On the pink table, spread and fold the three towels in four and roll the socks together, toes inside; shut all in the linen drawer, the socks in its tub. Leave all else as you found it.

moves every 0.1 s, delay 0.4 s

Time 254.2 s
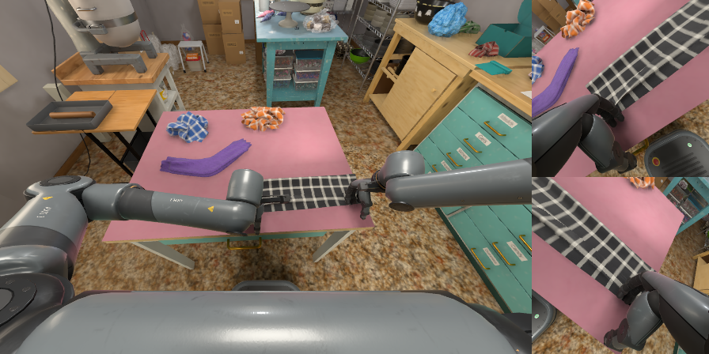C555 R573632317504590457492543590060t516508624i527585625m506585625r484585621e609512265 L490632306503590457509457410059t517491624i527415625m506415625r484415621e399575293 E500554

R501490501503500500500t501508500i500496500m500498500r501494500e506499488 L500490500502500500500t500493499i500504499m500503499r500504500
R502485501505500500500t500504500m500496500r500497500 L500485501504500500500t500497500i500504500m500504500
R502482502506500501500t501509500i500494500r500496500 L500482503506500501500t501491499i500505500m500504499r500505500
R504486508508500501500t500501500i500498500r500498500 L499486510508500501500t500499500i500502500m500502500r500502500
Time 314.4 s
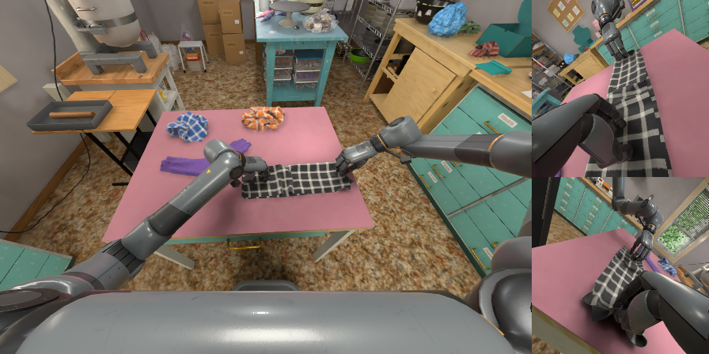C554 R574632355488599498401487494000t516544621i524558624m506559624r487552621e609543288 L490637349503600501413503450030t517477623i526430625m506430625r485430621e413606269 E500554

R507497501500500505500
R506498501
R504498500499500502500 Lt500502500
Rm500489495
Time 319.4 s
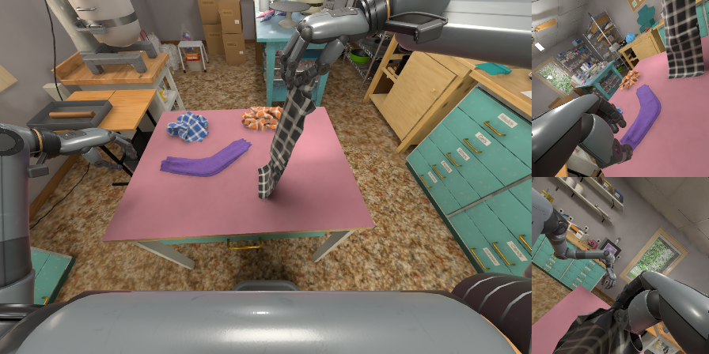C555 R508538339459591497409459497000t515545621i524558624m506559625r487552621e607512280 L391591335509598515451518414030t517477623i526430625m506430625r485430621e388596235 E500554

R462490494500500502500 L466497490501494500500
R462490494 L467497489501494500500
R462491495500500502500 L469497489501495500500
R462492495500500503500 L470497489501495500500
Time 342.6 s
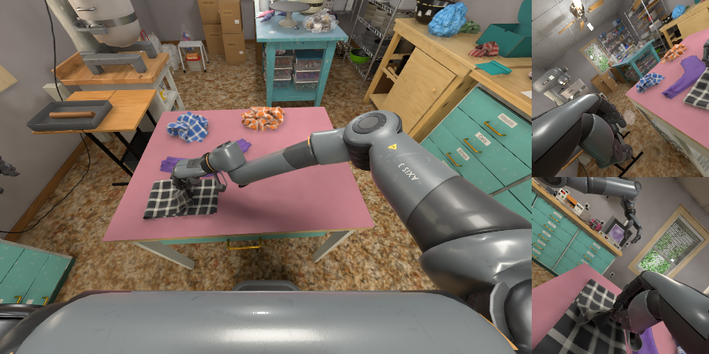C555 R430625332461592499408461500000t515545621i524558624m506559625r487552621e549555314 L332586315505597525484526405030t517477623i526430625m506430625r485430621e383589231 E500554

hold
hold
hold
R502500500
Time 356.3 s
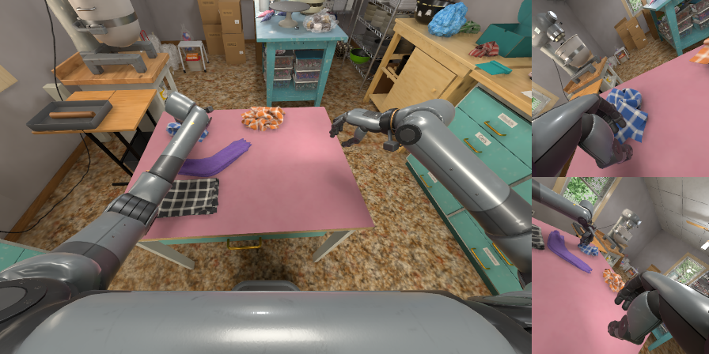C554 R557594361480595524438469572030t517524624i526570625m506570625r485570621e617578253 L420624404498600504548504412030t517477623i526430625m506430625r485430621e420593293 E500554

L502510504
L501507503499500500500
L500504501499500500500
hold
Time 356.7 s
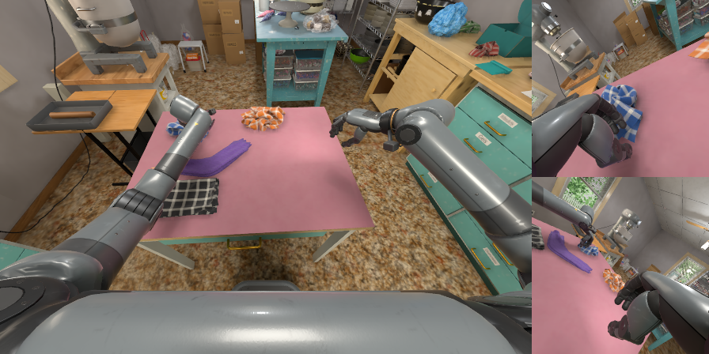C555 R557594361480595524438469572030t517524624i526570625m506570625r485570621e617578253 L422630407500600501550501413025t517474623i525433625m506432625r485431621e424591295 E500554

hold
hold
L500504500
L500508500
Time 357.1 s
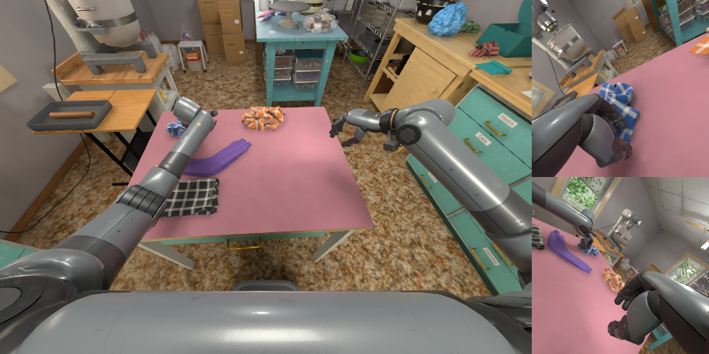C555 R557594361480595524438469572030t517524624i526570625m506570625r485570621e617578253 L422632407500600500550500414027t517475623i525432625m506432625r486432621e425590296 E500554

L501510500
L500510500
L500509500
L500508500
L500507500
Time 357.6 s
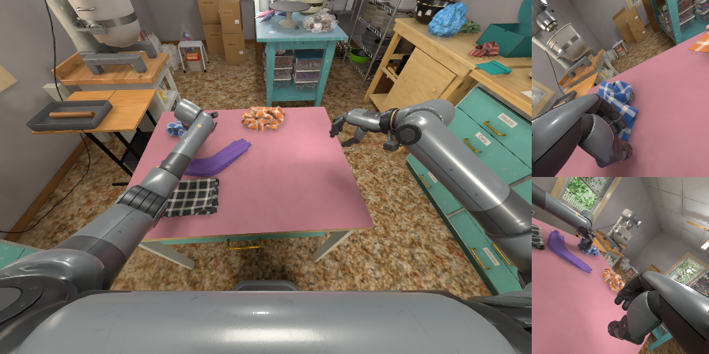C555 R557594361480595524438469572030t517524624i526570625m506570625r485570621e617578253 L422635407500600500550500414026t517475623i525432625m506432625r486432621e425591296 E500554

L500508499i500499500
L500507499
L500506499m500499500
hold
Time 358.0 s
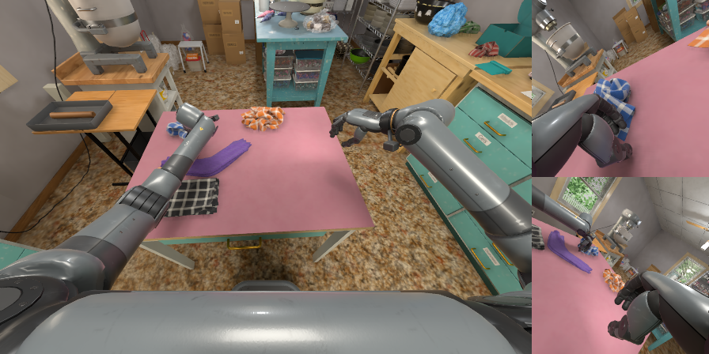C554 R557594361480595524438469572030t517524624i526570625m506570625r485570621e617578254 L422637408500600501550501414026t517475623i525433625m506432625r486432621e426591297 E500554

Lt500499500
L500505499
Li500499500
hold
hold
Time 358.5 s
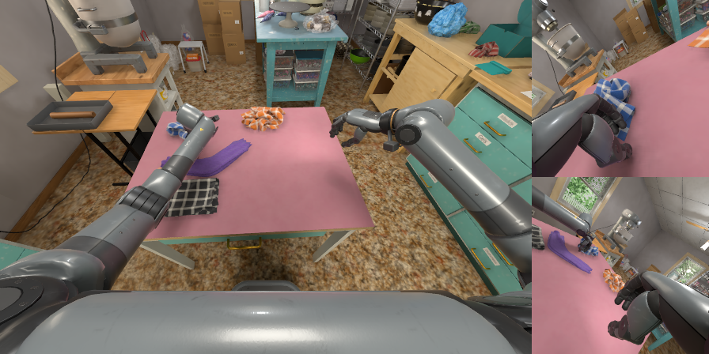C554 R557594361480595524438469572030t517524624i526570625m506570625r485570621e617578254 L422637408500600501550501414026t517474623i525432624m506432624r486432621e426591296 E500554

Lt500498500r500504500
Lt501492498i500504499m500502499r500505500
Lt501485496i499508498m500504499
L500504500t502481494i499511497m500506498r500502500
L500504499t501487496i499509498r500501500
Lt499512504i500496502m500498502r500497500
L500503499t499513505m500497502r500501500
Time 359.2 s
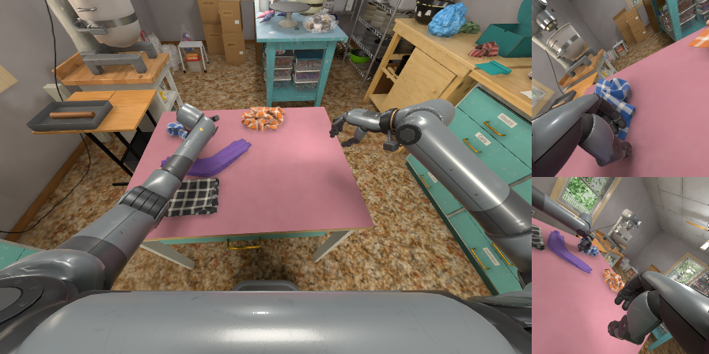C554 R557594361480595524438469572030t517524624i526570625m506570625r485570621e617578253 L422637408500600501550501414017t517467622i525434624m506434624r486436621e426591296 E500554

L500504499t499504502i500498501m500500501r500503500
Lt499503501i500497501m500499501r500502500
Lt500494499i500501500m500501500r500503500
Lt501486496i500505499m500503499
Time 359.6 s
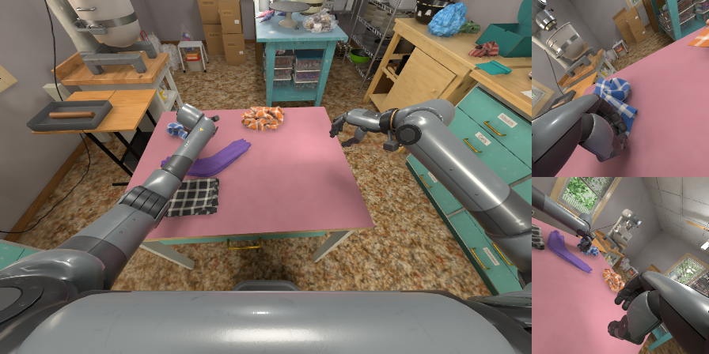C554 R557594361480595524438469572030t517524624i526570625m506570625r485570621e617578254 L422637408500600501550501414012t517466622i525439623m506436624r486435621e426591296 E500554

Lt503476491i499511497m500506498r500502500
Lt503479491i499512496m500507498r500502500
Lt501493497i499507498m500504499r500502500
Lt501491496i499510497m500503500r500503500
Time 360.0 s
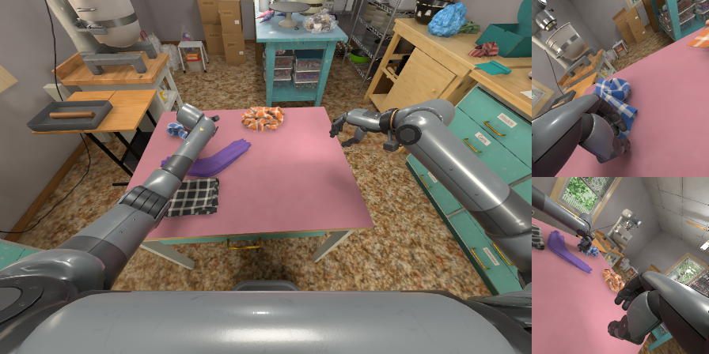C554 R557594361480595524438469572030t517524624i526570625m506570625r485570621e617578254 L422637408500600501550501414007t517462622i525439623m506437624r486439621e426591296 E500554

hold
Lt499513505i500496501m500496502r500499500
Lt500505503i500501500m500498501r500501500
Lt500511505i500498502m500499502r500501500
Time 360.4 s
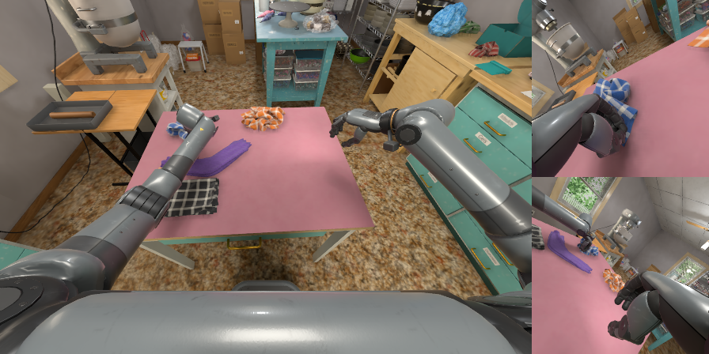C554 R557594361480595524438469572030t517524624i526570625m506570625r485570621e617578253 L422638408500600501550501414000t517451618i525442623m506443622r486442621e426591296 E500554

Lt500506502i500500501m500502501r500501500
L499506499t500504501m500499501
L499506499t501492497i500502499m500501499r500502500
Lt502481493i499508497m500504498
Lt504471487i499514494m500507497r500502500
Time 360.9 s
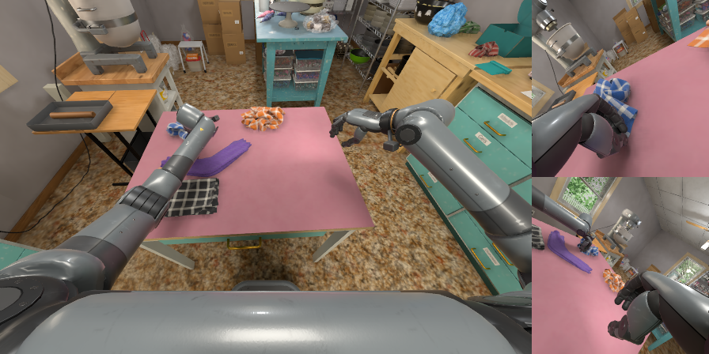C554 R557594361480595524438469572030t517524624i526570625m506570625r485570621e617578254 L422637408500600501550501414002t517460623i525442624m506442624r487443621e426591296 E500554

Lt504475487i499516494m500507497
L500505498t504478488
Li499516493m500506497
L500501501500500500500t500507504i500499501m500502502r500505500
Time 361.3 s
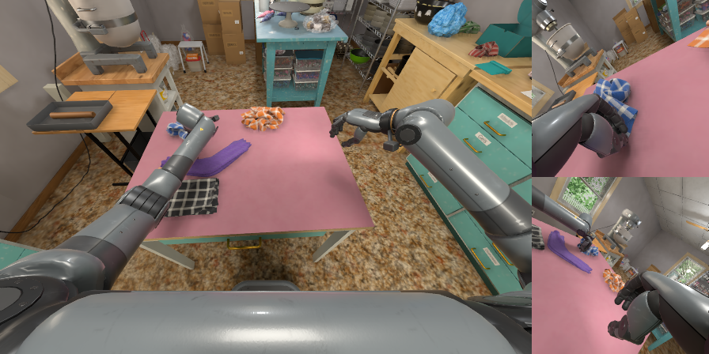C554 R557594361480595524438469572030t517524624i526570625m506570625r485570621e617578253 L422637408500600501550501414000t518452620i524443623m506444623r487445621e426591296 E500554

Lt500506504i500498501
Lm500503501r500505500
Lt500500501m500505500r500504500
Lm500505500
Lm500506499
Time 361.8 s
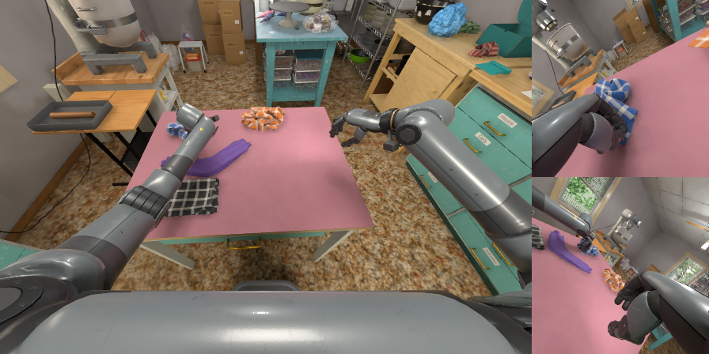C554 R557594361480595524438469572030t517524624i526570625m506570625r485570621e617578253 L422637408500600501550501414000t517453622i524442624m506445624r487448621e426591296 E500554

L499501499t501489496i499508498m500504498r500499500
L499500500500500500500t502484493i499511496m500505496
L499497501502500501500t501492496i499507498m500502498r500496500
L499494501503500502500t500502499i500504499m500499499r500495500
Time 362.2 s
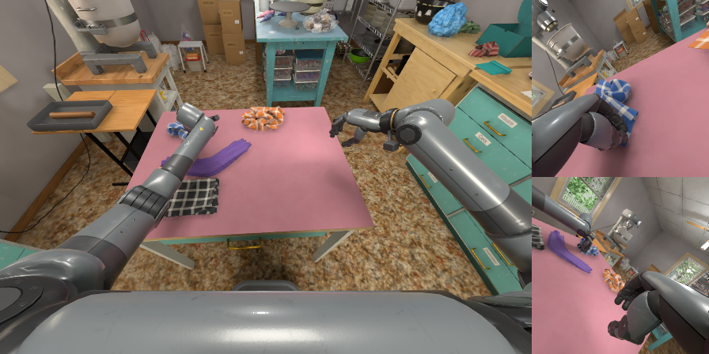C554 R557594361480595524438469572030t517524624i526570625m506570625r485570621e617578253 L422637408500600501550501414000t517455624i525441625m506449626r487453621e426591296 E500554

L499494501504500503500t499513501i500497500m500492500r499492500
L499495501505500503500t499508501i500501500m500496500r500495500
L500497500507500504500t500511501i500495500m500492500r499492500
L501500499508500504500t500505500i500498500m500497500r500496500
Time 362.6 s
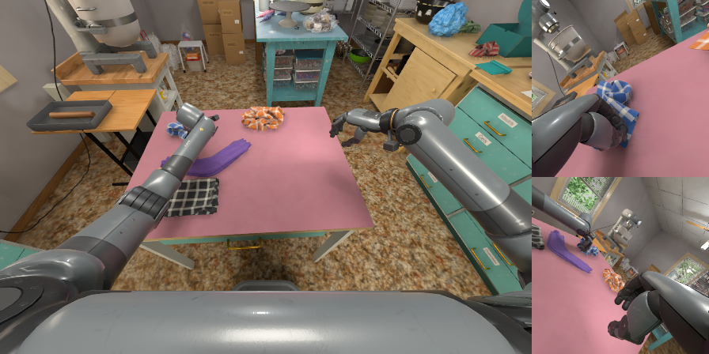C555 R557594361480595524438469572030t517524624i526570625m506570625r485570621e617578253 L422636409498600504550504414000t517454623i524443624m506448625r487449621e425591295 E500554

L501502498507500504500t500508500i501493500m500493500r499492500
L501503499506500504500t500503500i500497500m500498500r500497500
L501504499504500503500t500504500i500496500m500496500r500495500
L501502499503500501500
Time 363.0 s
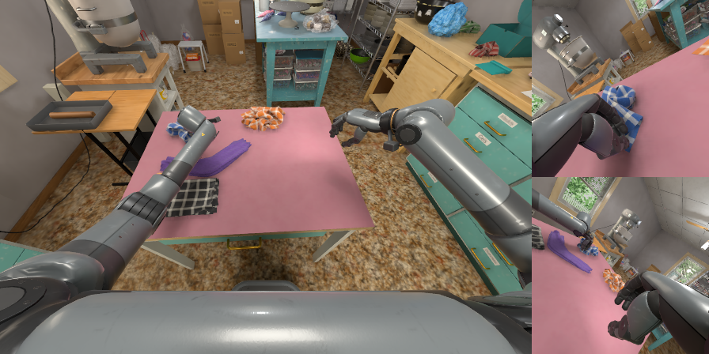C555 R557594361480595524438469572030t517524624i526570625m506570625r485570621e617578253 L421634409492599513550515415009t517466624i525441624m506440624r486441621e424595292 E500554

Lr500498500
Lt500501500
hold
hold
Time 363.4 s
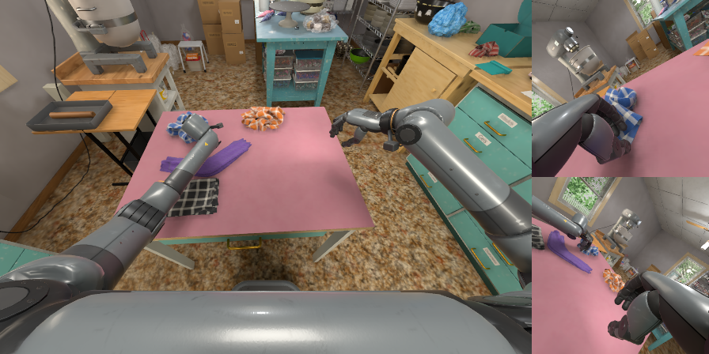C555 R557594361480595524438469572030t517524624i526570625m506570625r485570621e617578253 L422635409488597520549523416018t517470623i525436624m506436625r486435621e423597289 E500554

L499500500
L498501499
L497502499
L497503500
L498504501
L499504501
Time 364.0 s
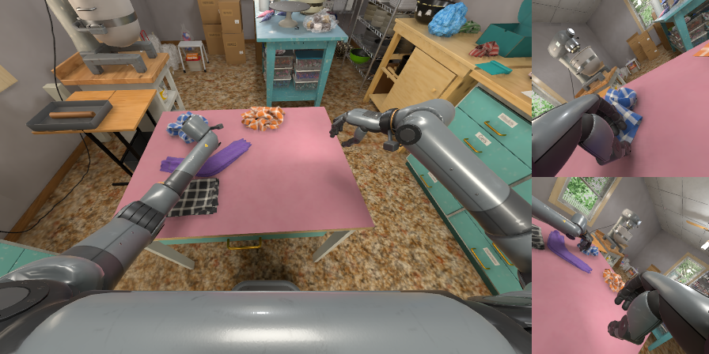C555 R557594361480595524438469572030t517524624i526570625m506570625r485570621e617578253 L421635409488597521549524416019t517471623i525435624m506435625r486435621e423597289 E500554

hold
L499503501
hold
L499503500t501500500
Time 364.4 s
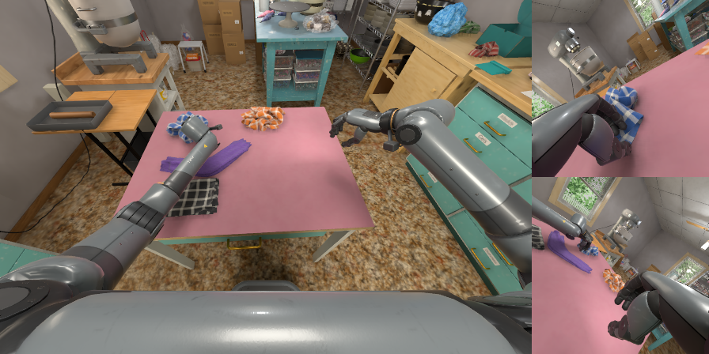C554 R557594361480595524438469572030t517524624i526570625m506570625r485570621e617578254 L421636409488597521549524416020t517472623i525435624m506435625r486435621e423597290 E500554

hold
L500503498
L502502496
L502502496
L502503496
L503503495
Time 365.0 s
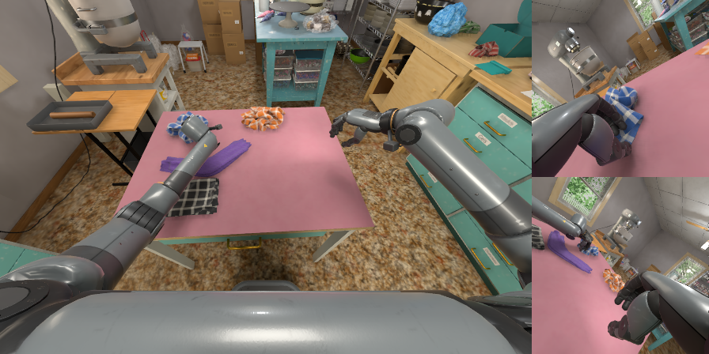C554 R557594361480595524438469572030t517524624i526570625m506570625r485570621e617578253 L421636409488597521549524416019t517471623i525435624m506435625r486435621e423597289 E500554

L503502495t499504501
L503503495t499505502
L502503496t499506502
L503503495t499508502
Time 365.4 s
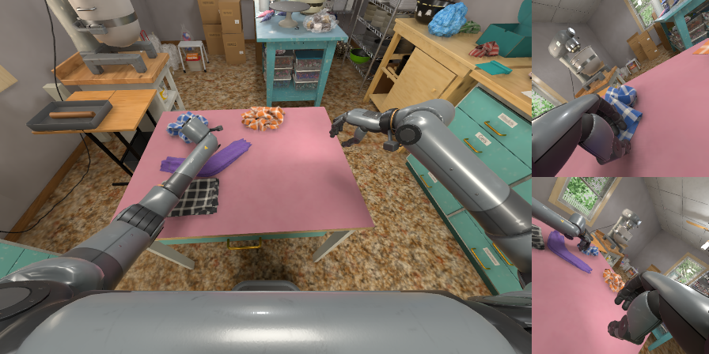C554 R557594361480595524438469572030t517524624i526570625m506570625r485570621e617578253 L422636407488597521549524416016t518468623i525435624m506435625r486435621e422599287 E500554

L503504495t499509502
L503504495t499509501
L503504495t499510502
L503504495t499511502
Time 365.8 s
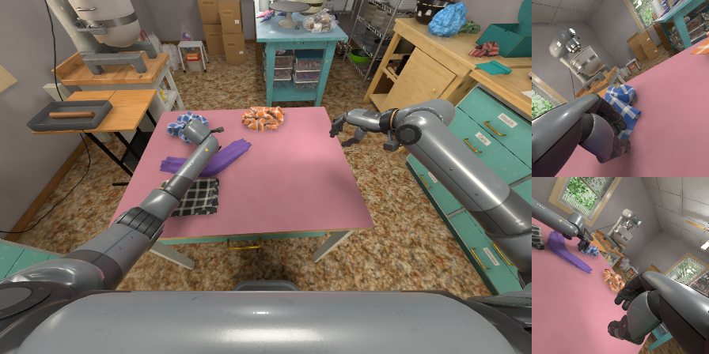C554 R557594361480595524438469572030t517524624i526570625m506570625r485570621e617578253 L423636405488597521549524416015t517467623i525435624m506435625r486435621e422600286 E500554

L502504495t499512502
hold
L501505498t498512501
Lt498513501
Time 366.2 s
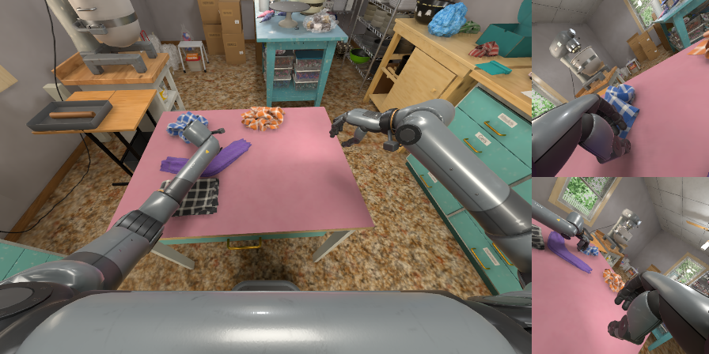C554 R557594361480595524438469572030t517524624i526570625m506570625r485570621e617578253 L424636404488597521549524416016t517468623i525435624m506435625r486435621e422601285 E500554

hold
Lt498513502
L500503498
L500501499499501500500t498513502i500499500m500499500r500499500
L500499499498501500500
L500497499497500499500t499511501i500498500m500498500r500498500
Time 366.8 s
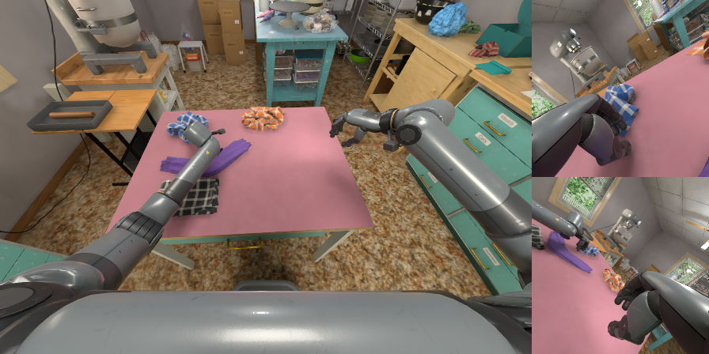C554 R557594361480595524438469572030t517524624i526570625m506570625r485570621e617578253 L424636403488597521549524416019t517470623i525435624m506435625r486435621e422601284 E500554

L499494500496500498500
L500492501495500498500t501502500i500497500m500497500r500498500
L500494501493500497500t501494499m500498500r500498500
L499499501492500495500t501493499i500497500m500498500r500498500
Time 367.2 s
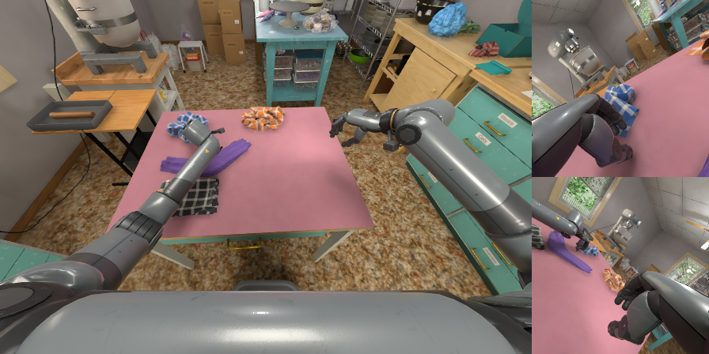C555 R557594361480595524438469572030t517524624i526570625m506570625r485570621e617578253 L424635403489598518549521415030t515481625i525434624m506434625r486434621e422601285 E500554

L498502500492500495500t501494499
L497504499493500496500m500499500r500499500
L498503499496500498500m500499500r500499500
L499502499498500499500
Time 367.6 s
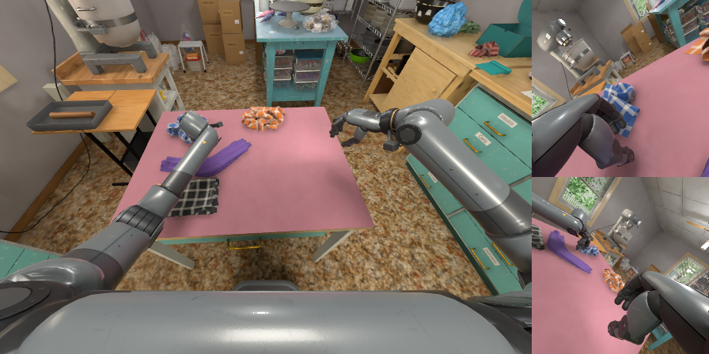C554 R557594361480595524438469572030t517524624i526570625m506570625r485570621e617578253 L424633403494599509550510414032t516479624i526431624m506431625r485431621e422598288 E500554

L500501500499500499500
hold
hold
hold
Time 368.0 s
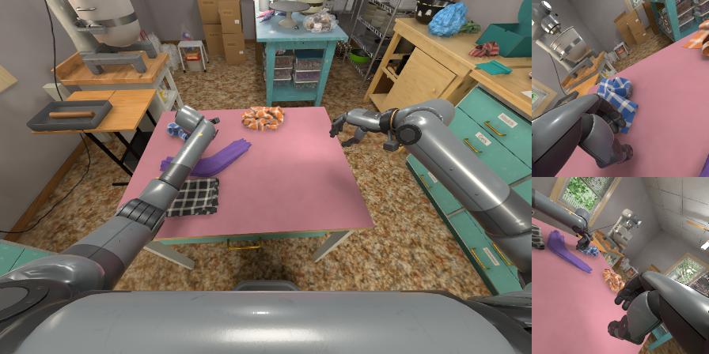C555 R557594361480595524438469572030t517524624i526570625m506570625r485570621e617578253 L423635402499600501550502413030t517477624i526430624m506430625r485430621e423596290 E500554

L500501500
L500504500
L500507499
L500507499
L500505500
L499504500
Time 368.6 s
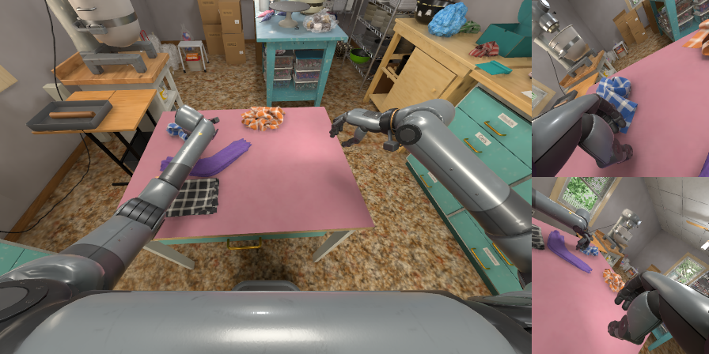C555 R557594361480595524438469572030t517524624i526570625m506570625r485570621e617578253 L423635402499600501550502413030t517477624i526430624m506430625r485430621e423596291 E500554

hold
hold
hold
hold
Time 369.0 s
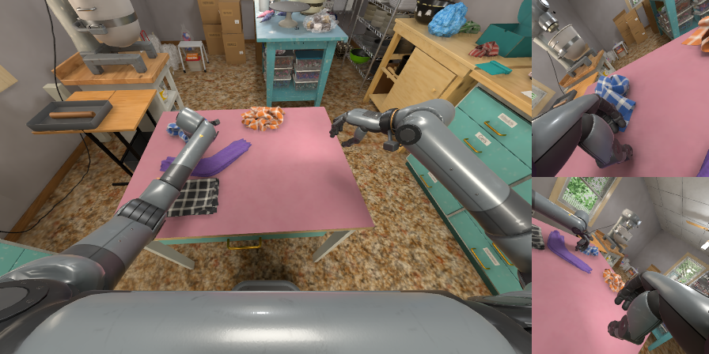C554 R557594361480595524438469572030t517524624i526570625m506570625r485570621e617578254 L423637402499600501550502413030t517477624i526430624m506430625r485430621e424596291 E500554

L500503499i500500501
L501503497
L502503496
L502504495
L503504495499500500500
L503504494i500503499
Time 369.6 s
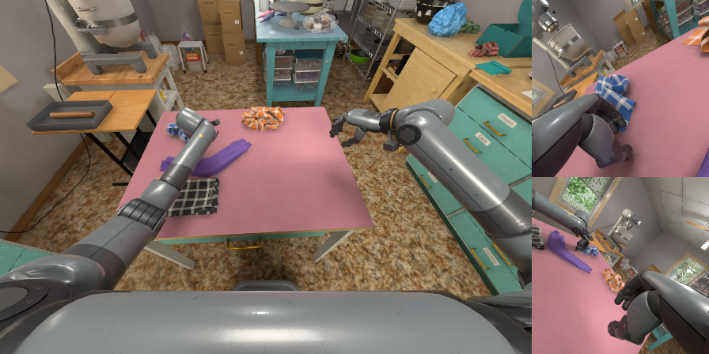C554 R557594361480595524438469572030t517524624i526570625m506570625r485570621e617578253 L424637402499600502550502413030t517476624i526429625m506430625r485430621e424596290 E500554

L503504494i500504499
L502504495
L502504495i500504499
L502504495t500502500
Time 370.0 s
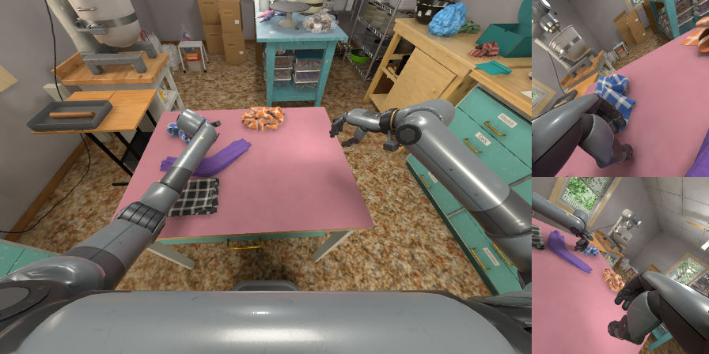C554 R557594361480595524438469572030t517524624i526570625m506570625r485570621e617578253 L425637400499600502550502413031t517476624i526427625m506430625r485430621e423598289 E500554

L502504495t500503500
L503503495
L503503494t499505501
L502504495
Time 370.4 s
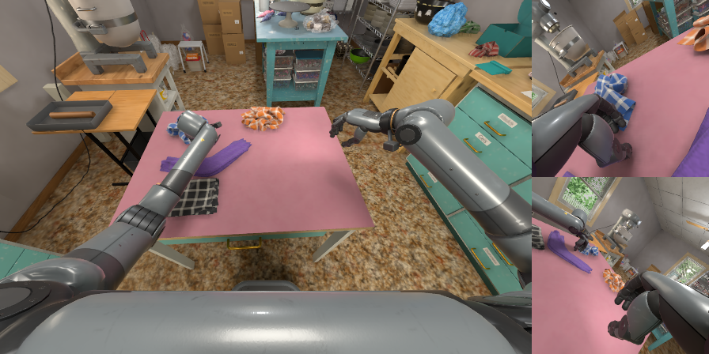C554 R557594361480595524438469572030t517524624i526570625m506570625r485570621e617578253 L426637399499600502550502413027t517473623i526431624m506430625r485430621e423599287 E500554

L501504496t499504501i500501500
Lt499505501
Lt499506501
hold
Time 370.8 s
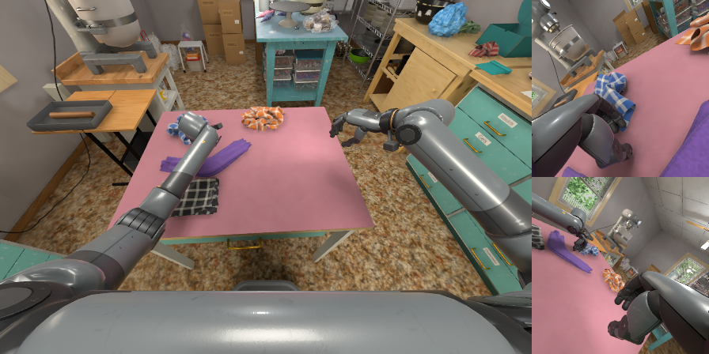C554 R557594361480595524438469572030t517524624i526570625m506570625r485570621e617578253 L427637397499600502550502413027t517475623i526431624m506430625r485430621e423600286 E500554

Lt499507501i500500501
L500502499
L500499499t499506501m500501500r500501500
L500495502499502500500t500499500
L499492506499504500500i500501499
L499492507500507500500t501495499m500501500r500501500
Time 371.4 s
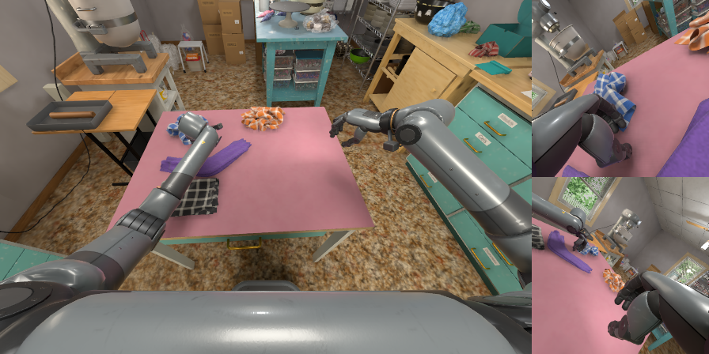C554 R557594361480595524438469572030t517524624i526570625m506570625r485570621e617578253 L427637397499600501550502413029t517476624i526431625m506430625r485430621e423600286 E500554

L500496506500511499500t501498500i500501500
L500498506499514499500t500497500i500501500r500504500
L499499506499514500500t501493498i500504499m500502499r500501500
L499499505499513500500t500498500i500501500m500501500
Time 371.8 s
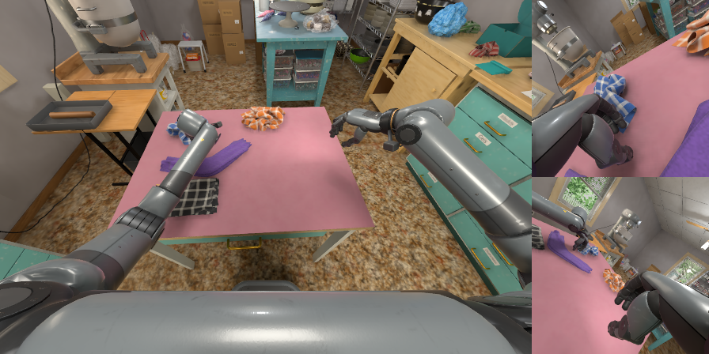C555 R557594361480595524438469572030t517524624i526570625m506570625r485570621e617578253 L427635398499600500546501411030t516478624i525432625m506431625r485431621e422599287 E500554

L499500505499513499500t500501500
L499499505500514499500t500501500
L499499504500514499500t500494499i500503499m500502500r500501500
L499500504499513500500t500499500i500501500m500501500
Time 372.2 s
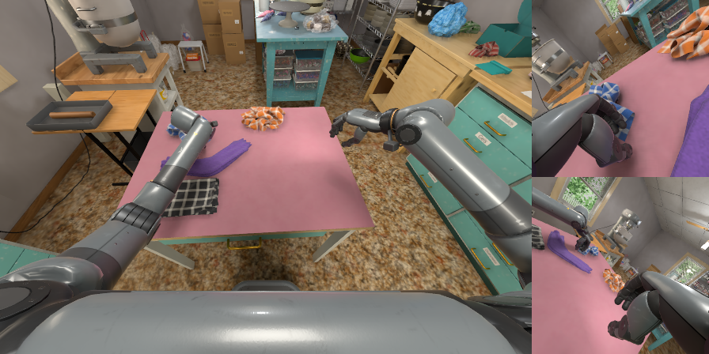C555 R557594361480595524438469572030t517524624i526570625m506570625r485570621e617578253 L427634400499600499527500404023t517472623i525434624m506432624r486433621e420596289 E500554

L500500504499511500500t500496499i500503499m500501499
L500500503500508499500t500503501i500498500m500499500
L500500502500506499500
L499500500500504500500i500498501m500500501
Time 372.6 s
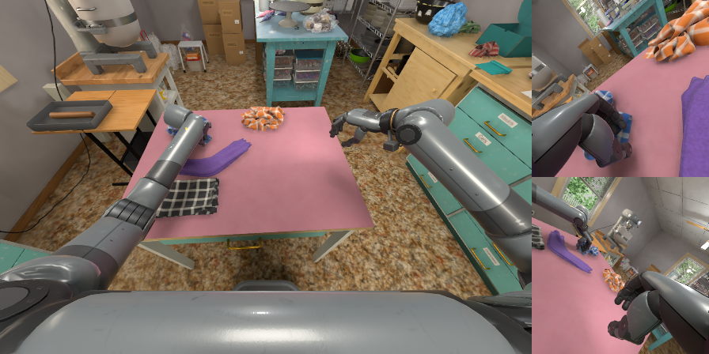C555 R557594361480595524438469572030t517524624i526570625m506570625r485570621e617578253 L426634403500600498506498400020t517471623i525435624m506433624r486433621e418594291 E500554

hold
L500500500
hold
hold
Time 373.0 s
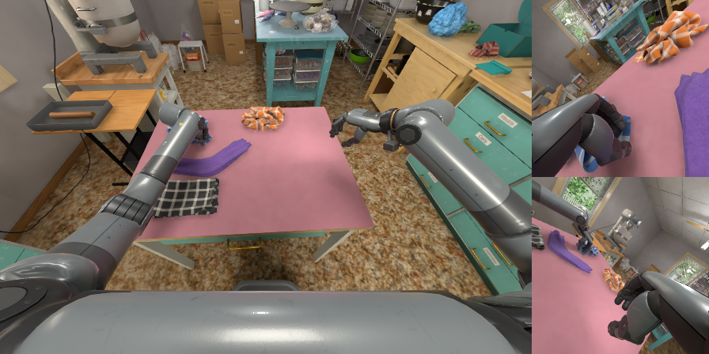C555 R557594361480595524438469572030t517524624i526570625m506570625r485570621e617578253 L426634404500600498494498400023t517473623i525434624m506433624r486433621e417592292 E500554

L500502500500502500500
L499505500500504500500
L498507500500506500500
L498507501500507500500
L498506501500505500500
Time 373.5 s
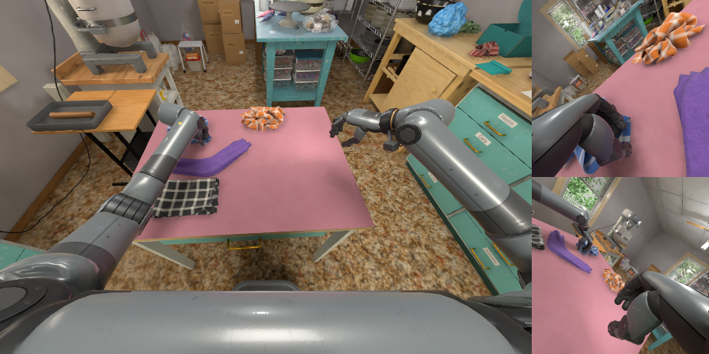C555 R557594361480595524438469572030t517524624i526570625m506570625r485570621e617578253 L426634404500600498492498400023t517473624i525433625m506434625r486433621e417592292 E500554

L499506500500504500500m500499500
L499507500499503500500
L499507500499502500500i500499500
L499506499m500497501
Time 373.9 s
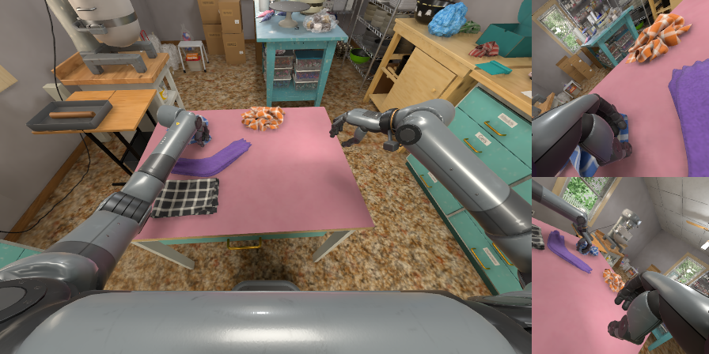C554 R557594361480595524438469572030t517524624i526570625m506570625r485570621e617578253 L426637404499600498483498401022t517473624i525434625m506435624r486433621e417591293 E500554

Li500498500
Li500497501
Lm500496501
hold
